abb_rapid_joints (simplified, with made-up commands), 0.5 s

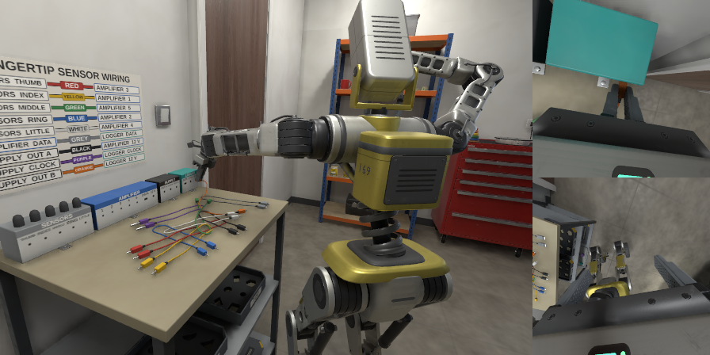R joints 151 47 -108 114 -42 101 -115, 289 -181 352, 0 0 -100, 0 -100 0, 110. L joints 77 43 -75 46 59 -77 62, 604 484 51, 20 32 -93, 84 -54 -1, 12. Torso joints 373. Base. Camera -596 425 388, 94 -20 -27, -20 -98 4
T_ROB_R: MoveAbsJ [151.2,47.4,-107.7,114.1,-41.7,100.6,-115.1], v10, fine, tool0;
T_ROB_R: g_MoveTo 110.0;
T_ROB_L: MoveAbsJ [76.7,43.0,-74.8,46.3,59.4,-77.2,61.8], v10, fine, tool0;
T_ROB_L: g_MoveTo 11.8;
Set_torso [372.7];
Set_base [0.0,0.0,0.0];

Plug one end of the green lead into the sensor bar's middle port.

T_ROB_L: MoveAbsJ [76.2,44.6,-74.9,50.1,58.2,-77.0,64.1], v40, fine, tool0;
T_ROB_L: g_MoveTo 26.8;
Set_base [0.4,0.4,0.0];
